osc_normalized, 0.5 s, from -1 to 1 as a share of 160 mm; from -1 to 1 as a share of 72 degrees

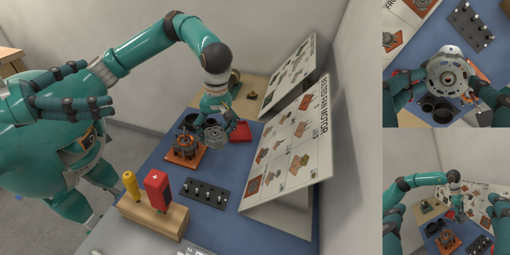R 386 -55 1213, 53 85 -9, 83 -53 -16, 126, tips 0 -75 146, 12 74 147, -12 74 147. L 559 158 958, 0 0 -100, -76 -65 0, 63, tips 0 42 146, 12 -37 141, -12 -37 141. Base. Camera 697 -286 1387, -33 68 -66, 92 39 -6

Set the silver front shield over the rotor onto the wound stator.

[0.000, 0.000, 0.000, 0.000, 0.000, 0.000, -1.00, 0.000, 0.000, 0.000, 0.000, 0.000, 0.000, 0.000, 0.000, 0.000, -0.587, 0.095, 0.075, 0.000, -0.003, 0.037, 0.24, 0.000, 0.000, 0.000, 0.000, 0.000, 0.000, 0.000, 0.000, 0.000, 0.000, 0.000, 0.000]
